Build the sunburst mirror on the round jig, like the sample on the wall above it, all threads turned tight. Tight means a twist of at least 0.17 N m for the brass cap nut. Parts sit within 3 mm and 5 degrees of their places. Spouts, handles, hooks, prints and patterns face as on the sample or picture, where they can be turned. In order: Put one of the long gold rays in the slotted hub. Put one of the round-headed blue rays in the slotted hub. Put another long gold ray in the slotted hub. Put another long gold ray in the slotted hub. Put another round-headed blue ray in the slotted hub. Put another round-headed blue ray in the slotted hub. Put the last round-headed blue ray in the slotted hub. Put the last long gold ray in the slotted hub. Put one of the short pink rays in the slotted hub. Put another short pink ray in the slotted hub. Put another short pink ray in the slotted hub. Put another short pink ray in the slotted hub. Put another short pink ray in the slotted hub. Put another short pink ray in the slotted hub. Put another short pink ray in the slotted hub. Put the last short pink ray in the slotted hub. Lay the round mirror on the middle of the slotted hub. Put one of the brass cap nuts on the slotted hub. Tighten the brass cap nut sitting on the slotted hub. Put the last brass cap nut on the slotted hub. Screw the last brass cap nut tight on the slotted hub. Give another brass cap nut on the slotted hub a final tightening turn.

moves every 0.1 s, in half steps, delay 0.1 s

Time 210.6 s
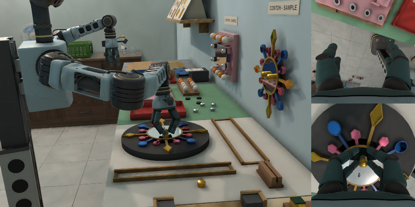C518 R504613515503598478400500490016t519484631i519516631m481518632r481482632e477559454 L439571662500600500533500406112t519566631i519434631m481434631r481566631e366539666

R480500502500650500500e503506510
R481500506500650500500
R484500509500648500500
R487498511500646500500m500495498
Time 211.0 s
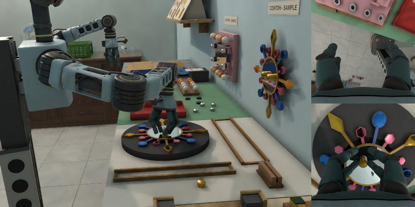C518 R500613516483597485435500576020t519482631i519518631m481518631r481482631e477560455 L439571662500600500533500406112t519566631i519434631m481434631r481566631e366538666

R489498512500636500500
R493498511500620500500
R495498510500596500500m500494498
R496498508500572500500
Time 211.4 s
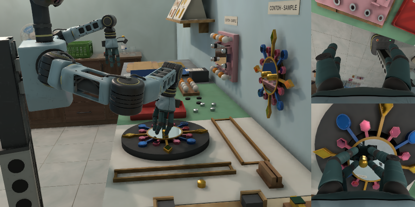C518 R499613519478597497490501599020t519482631i519518631m481518631r481482631e475561452 L439571662500600500533500406112t519566631i519434631m481434631r481566631e366538666

R497498505502544499500
R499500503502522499500
hold
R497498499
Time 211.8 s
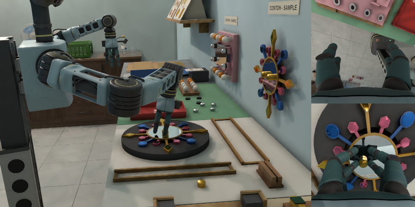C518 R499613520478597502510500600020t519482631i519518631m481518631r481482631e475561451 L439571662500600500533500406112t519566631i519434631m481434631r481566631e366538666

hold
hold
R499498496500482500500t500494500i500506500m500501499r500498499
R498498494500462500500m500502499r500497499
R499496490500436500500m500503499r500496499
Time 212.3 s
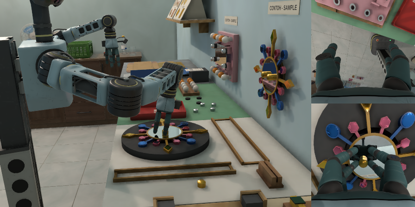C518 R499613519478597501501500600027t519478631i519521631m481519631r481481630e475561451 L439571662500600500533500406112t519566631i519434631m481434631r481566631e366538666

R500496487500412500500i500503500m500504499r500496500
R504496486500388500500t500499500m500504501r500496501
R508496485500370500500r500497501
R510498484500358500500m500502501e511488515
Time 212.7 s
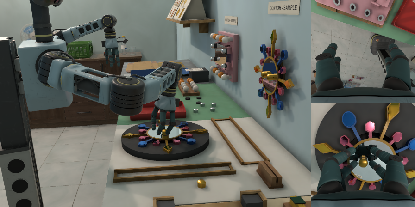C518 R500613517481598489447499585032t519476631i519524631m481523631r481477631e477561454 L439571662500600500533500406112t519566631i519434631m481434631r481566631e366538666

R510498486497352499500e510484512
R513498489499352498500
R515498493499352498500
R518498496500352500500
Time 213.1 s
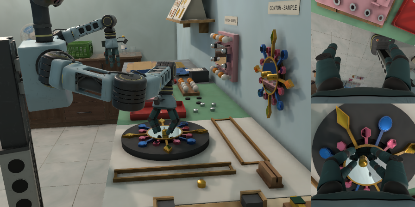C518 R503612515497598478401500517032t519476631i519524631m481524631r481476631e478559455 L439571662500600500533500406112t519566631i519434631m481434631r481566631e366538666

R517500501498350501500
R516498505498350501500
R513500508500350500500
R512498511500352500500
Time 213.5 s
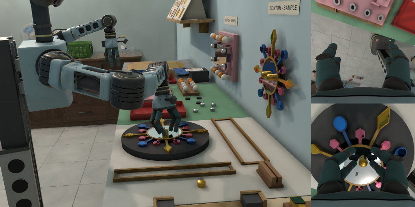C518 R506612516514597482423500437033t519476631i519524631m481524631r481476631e476557452 L439571662500600500533500406112t519566631i519434631m481434631r481566631e366538666

R509498514500352500500e480482464
R505498515500352500500
R501498516502352499500
R497500516502350499500
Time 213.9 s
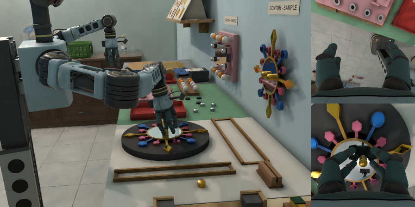C518 R508612519522598499496499400033t519476631i519524631m481524631r481476631e473555447 L439571662500600500533500406112t519566631i519434631m481434631r481566631e366539666

R493498517502350499500
R490498514502350499500
R487498512500352500500
R484500509502352499500
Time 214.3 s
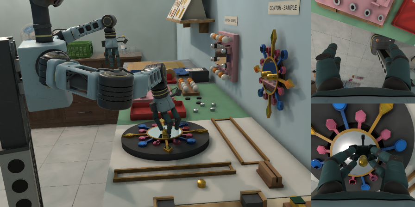C518 R506612522513598517580500440033t519476631i519524631m481524631r481476631e469554442 L439571662500600500533500406112t519566631i519434631m481434631r481566631e366538666

R482500508502350499500e500496500
R480500502502350499500e507494508
R481500500500352500500
R482502497500364500500
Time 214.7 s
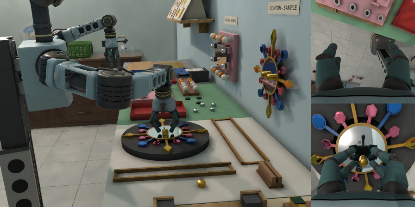C518 R503613523498598522600500510033t519476631i519524631m481524631r481476631e470554443 L439571662500600500533500406112t519566631i519434631m481434631r481566631e366538666

R484502495500380500500t500505500i500495500m500495500r500505500
R487502494500404500500
R489500493500428500500t500505500i500495500
R494500496500456500500t500505500i500495500m500495500r500505500
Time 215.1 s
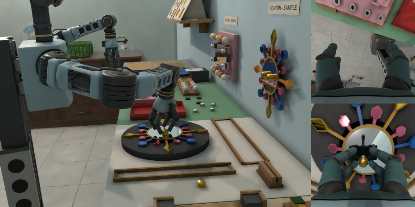C518 R501613522486598517576500564024t519480631i519520631m481520631r481480631e472554446 L439571662500600500533500406112t519566631i519434631m481434631r481566631e366538666

R497500497500478500500t500502499i500496499m500497499r500503499
Rt500506498i500491497m500491497r500508497
Rt500508497i500487495m500486495r500514495
Rt500509497i500486494m500484494r500515494
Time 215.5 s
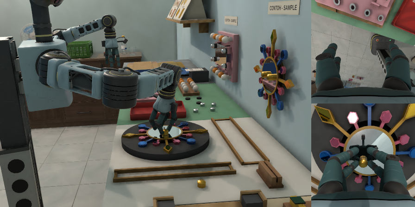C518 R500613522484597515570500572010t519486629i519512629m481517630r481483630e473555446 L439571662500600500533500406112t519566631i519434631m481434631r481566631e366538666

Ri500490496
R499498498500510500500i500495498
R500498500500526500500t500493503i500511505m500499501r500501501
R503498501500550500500
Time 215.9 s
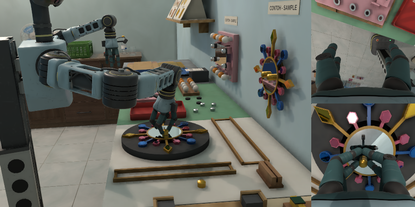C518 R500613522485597516573500568000t519490628i519506627m481517631r481483630e472555446 L439571662500600500533500406112t519566631i519434631m481434631r481566631e366538666

R506498504500574500500
R509500503502600499500m500497500
R514500504502622499500r500503500
R516500499502638499500m500496499e486492483
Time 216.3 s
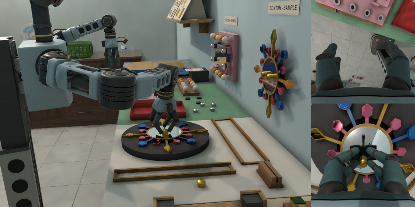C518 R503613523497598522599500515015t519484631i519516631m481518632r481482632e470555443 L439571662500600500533500406112t519566631i519434631m481434631r481566631e366538666

R516500497500646500500r500504500
R517500493500648500500m500495499
R514500491500650500500
R513500488502650499500r500505498
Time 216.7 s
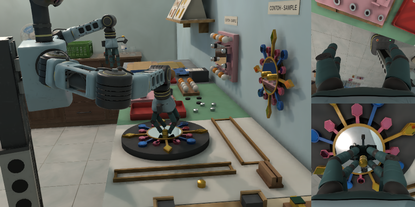C518 R506613522514598516577500436016t519484631i519516631m481518632r481482632e469554442 L439571662500600500533500406112t519566631i519434631m481434631r481566631e366538666

R510500484501650497500m500495498
R507500481501650497500
R502500480499650498500m500494498r500506498e524504530
R498500482500650500500
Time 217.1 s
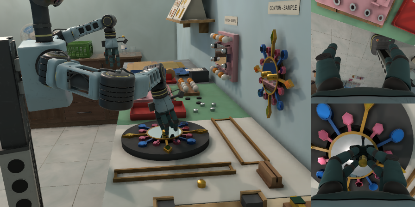C518 R507613520522598503512500401016t519484631i519516631m481517632r481482632e472555445 L439571662500600500533500406112t519566631i519434631m481434631r481566631e366538666

R496500480500650500500m500494498
R492500482500648500500r500507497
R488500483499648498500
R485500486499648498500
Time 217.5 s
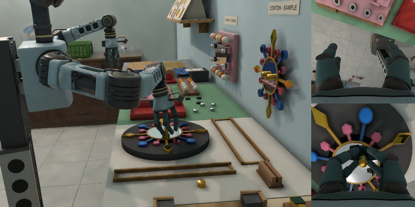C518 R506613516516598486434500425016t519484631i519516631m481517632r481482631e475557451 L439571662500600500533500406112t519566631i519434631m481434631r481566631e366539666

R482498489500650500500r500508497
R481498493500650500500m500493497
R480500496500650500500e509508520
R479500500498648501500t500498500i500502500m500494497r500507497
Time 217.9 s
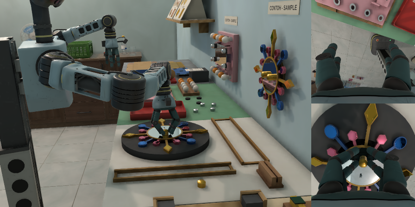C518 R503613515500598478400500501016t519484631i519516631m481517631r481482631e477559455 L439571662500600500533500406112t519566631i519434631m481434631r481566631e366539666

R480498504500648500500
R482498508500650500500r500507498
R485498511500650500500m500495498r500507498
R489498512500642500500
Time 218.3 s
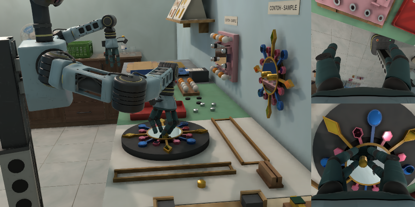C518 R500613516483598485435500576019t519482631i519518631m481517631r481482631e477561455 L439571662500600500533500406112t519566631i519434631m481434631r481566631e366538666

R492498513500628500500
R495498510500608500500
R497498509500586500500
R497498505502558499500
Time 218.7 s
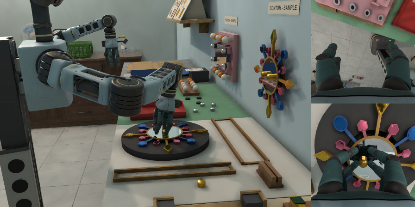C518 R499613519478598498495501600020t519482631i519518631m481518631r481483631e475562452 L439571662500600500533500406112t519566631i519434631m481434631r481566631e366538666

R497498503502532499500
Rm500494499
Rr500506498
R497498499500500500500
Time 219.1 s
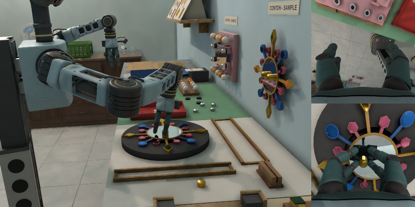C518 R499613519478598502510500600020t519482631i519518631m481518631r481483631e474562451 L439571662500600500533500406112t519566631i519434631m481434631r481566631e366538666

hold
R497498499500496500500t500494500i500506500m500500499r500499499
R497498497500484500500i500507500m500502499r500497499
R498498494500466500500t500494500i500506500m500503499r500496499
R499496492500440500500m500503499r500496499
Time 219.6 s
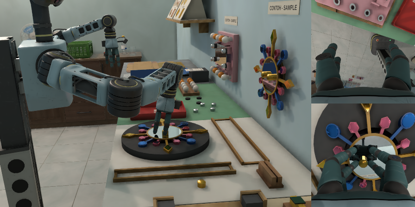C518 R499613519478597501502500600031t519477631i519523631m481520631r481480630e475562451 L439571662500600500533500406112t519566631i519434631m481434631r481566631e366538666

R501496489500416500500m500504500r500496500
R504496486500392500500m500504501r500497501e515490520
R505498484500376500500
R510498484500364500500r500498501
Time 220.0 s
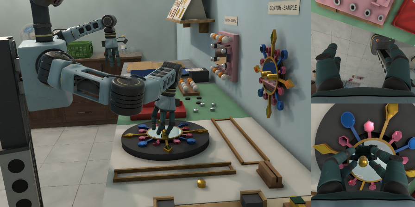C518 R500613517481598489449500586033t519475631i519524631m481524631r481477631e477561454 L439571662500600500533500406112t519566631i519434631m481434631r481566631e366538666

R510498486500360500500
R513500489499358498500
R515500493499358498500
R516500497497358499500
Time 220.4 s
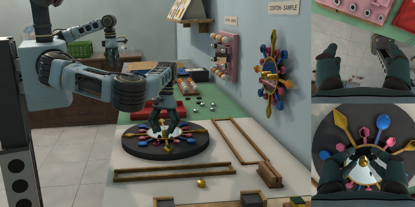C518 R502613515495598479403500523033t519475631i519524631m481524631r481476631e477559455 L439571662500600500533500406112t519566631i519434631m481434631r481566631e366538666

R516498499498358501500
R516498503500358500500
R514498506500358500500e487484473
R511500509500358500500e484484469
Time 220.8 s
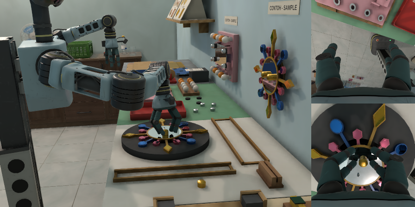C518 R506613516514597483422500437033t519475631i519524631m481524631r481476631e476558453 L439571662500600500533500406112t519566631i519434631m481434631r481566631e366538666

R508500512500358500500e481486466
R507500515500358500500e481484466
R503500516500356500500e479488467
R499498515502358499500
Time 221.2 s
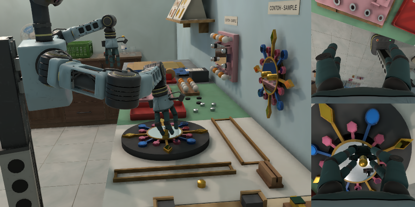C518 R507613519522598496483500402033t519475631i519524631m481524631r481476631e473555448 L439571662500600500533500406112t519566631i519434631m481434631r481566631e366538666

R497498516502358499500
R492498515502358499500
R490500514500360500500
R488502510502370499500
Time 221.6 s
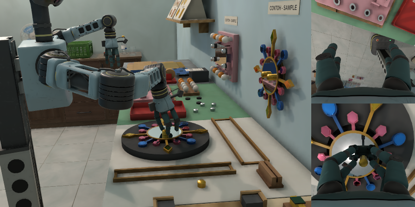C518 R507613522518598513559500420033t519475631i519524631m481524631r481476631e470554443 L439571662500600500533500406112t519566631i519434631m481434631r481566631e366538666

R488502508502384499500t500504500i500495500m500495500r500505500
R489502506502408499500
R492500502500430500500t500504500i500495500m500495500r500505500
R494500502500458500500t500504500i500495500m500495500r500505500
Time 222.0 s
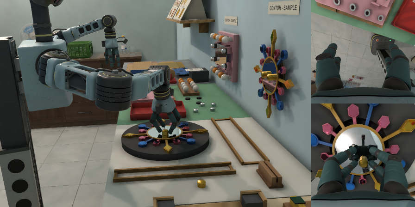C518 R505613523508597521594500465025t519479631i519520631m481520631r481480631e469554442 L439571662500600500533500406112t519566631i519434631m481434631r481566631e366538666

R496500499t500504500i500496500r500504500
Rt500501500i500499500m500498500r500501500
Rt500502499i500495498m500493498r500506498
Rt500505498i500490496m500488495r500512496
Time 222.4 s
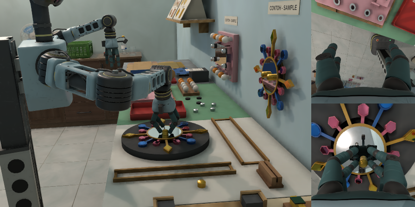C518 R504613523506598521596500474018t519482630i519516630m481519632r481482631e469555442 L439571662500600500533500406112t519566631i519434631m481434631r481566631e366538666

Rt500508497i500486494m500483493r500516494
R499500498500508500500
R501500497500524500500i500493497r500515494
R503500497500548500500i500498499
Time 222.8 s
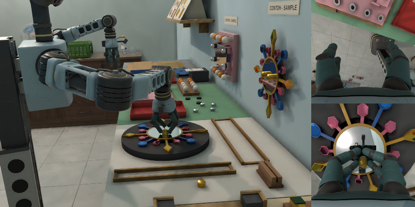C518 R505613523507598521594500467000t519489628i519504625m481517631r481483631e469555442 L439571662500600500533500406112t519566631i519434631m481434631r481566631e366538666

R506500494500574500500e503494501
R508500491499598498500
R509498489499618498500
R508498485499634498500
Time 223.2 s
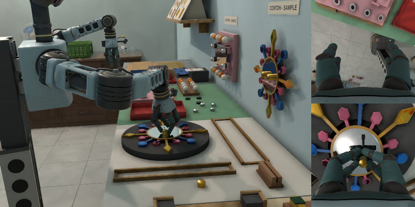C518 R506614522516598515569500428000t519489628i519504626m481517631r481483631e470554443 L439571662500600500533500406112t519566631i519434631m481434631r481566631e366538666

R507498483502642499500
R502500480502644499500
R500500481500644500500
R496500480500644500500
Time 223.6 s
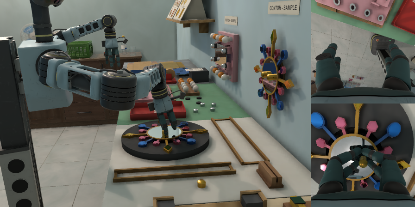C518 R508614519522598500496500400000t519489628i519504626m481517631r481483631e472556446 L439571662500600500533500406112t519566631i519434631m481434631r481566631e366538666

R492498482497644499500e524508536
R488498483499646498500e522508537
R485498486498646501500e522504537
R484500488500646500500
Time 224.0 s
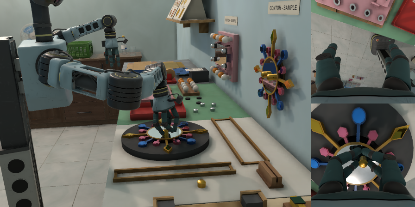C518 R506614516512598482417500444000t519489628i519504626m481517631r481483631e476557452 L439571662500600500533500406112t519566631i519434631m481434631r481566631e366538666

R480500492500644500500
R480498496500644500500i500501501m500486495r500513495
R481498500500644500500t500497501i500506503m500492497r500508497
R480498504498644501500t500494503i500511505m500498500r500502500
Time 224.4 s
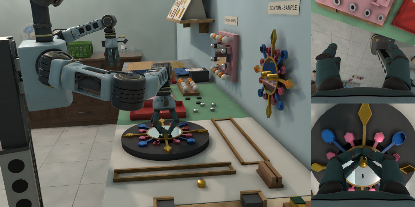C518 R503614515497598478401500512000t519489628i519505626m481517631r481482631e477559455 L439571662500600500533500406112t519566631i519434631m481434631r481566631e366538666

R481500506498644501500t500493503i500512504m500500501r500500501
R484498509500638500500i500509503
R488500508500626500500m500499500
R492500509500604500500r500502499
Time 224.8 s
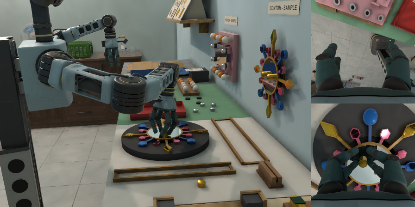C518 R500613517483598486439500579018t519482631i519516630m481519632r481480632e477561455 L439571662500600500533500406112t519566631i519434631m481434631r481566631e366538666

R494500506500582500500r500503499
R495500504500556500500m500498499
Rr500503499
hold
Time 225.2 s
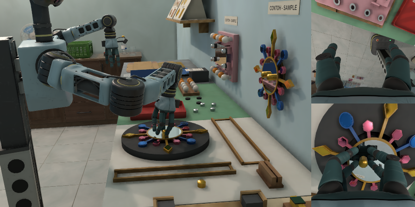C518 R499614518479597494474500597019t519482631i519517631m481519632r481482631e476562453 L439571662500600500533500406112t519566631i519434631m481434631r481566631e366538666

Rm500497499
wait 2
R499498498500486500500t500493500i500507500m500505498r500495499
R501496496500470500500r500494499
R502496493500446500500m500506499r500493499
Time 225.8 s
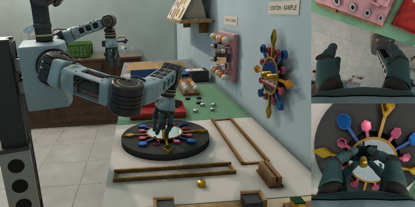C518 R499613518479597493471500596024t519479631i519520631m481520631r481480631e476562454 L439571662500600500533500406112t519566631i519434631m481434631r481566631e366538666

R503496491500426500500t500498500r500496500
R505498490500404500500m500502501r500498501e511486513
R509498489500388500500e510484512
R511498488500378500500m500500501e506488506
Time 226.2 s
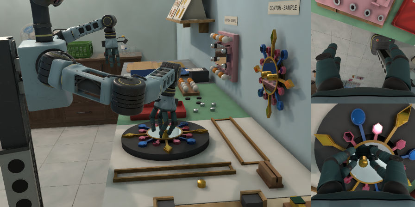C518 R500613516483597485433500574032t519476631i519524631m481525630r481475631e477560455 L439571662500600500533500406112t519566631i519434631m481434631r481566631e366538666

R512498490500376500500e503492503
R513498494500374500500
R513498496500376500500
R512500498500384500500
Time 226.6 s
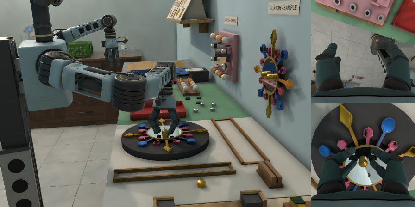C518 R503613515497597478401500513032t519476631i519524631m481525631r481475631e478559455 L439571662500600500533500406112t519566631i519434631m481434631r481566631e366538666

R511502501500398500500t500505500i500496500m500495500r500505500
R509502501500418500500
R507502502500438500500i500496500m500495500r500505500
R504500499500464500500t500505500i500496500m500495500r500505500
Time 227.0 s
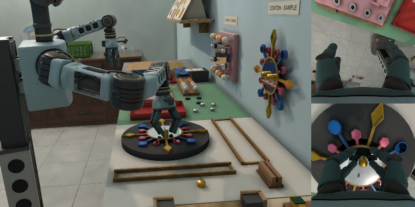C518 R505613515509597480409500458026t519480631i519521631m481521631r481479631e477558453 L439571662500600500533500406112t519566631i519434631m481434631r481566631e366538666

Ri500496500m500496500r500505500
R499500498t500501500i500498500m500497499r500503499
Rt500503498i500494498m500492497r500508497
Rt500506497i500489496m500487495r500514495
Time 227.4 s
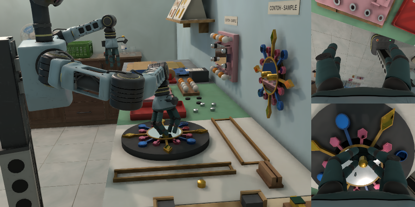C518 R506613516511597481415500448019t519483631i519518631m481519631r481481631e476558453 L439571662500600500533500406112t519566631i519434631m481434631r481566631e366538666

Rt500508497i500487495m500484494r500516494
R497498499499506498500t500506498
R495498497499520498500r500515494
R492498496500542500500i500498499
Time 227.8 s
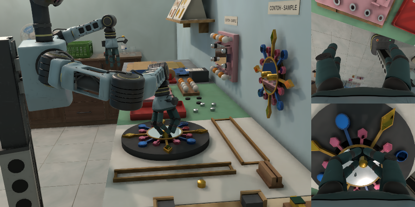C518 R506613515511597480414500449000t519490628i519506626m481518631r481482631e477558453 L439571662500600500533500406112t519566631i519434631m481434631r481566631e366538666

R490498495502564499500t500493503i500511505m500498500r500502500
R488500495502586499500i500511505
R484500497500604500500t500494503
R483500499500618500500t500496501i500506502m500498500r500502500e506506513
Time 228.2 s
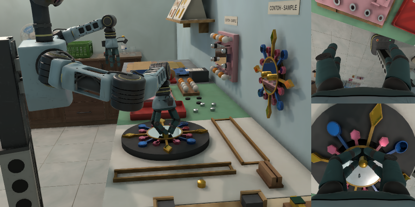C518 R504613515504598478401500484012t519485630i519513630m481519631r481481631e477559455 L439571662500600500533500406112t519566631i519434631m481434631r481566631e366538666

R484500501500624500500e506502511
R485498505500626500500m500498500e501504504
R485498507500626500500m500498500r500502499
R486498509501620502500r500502499
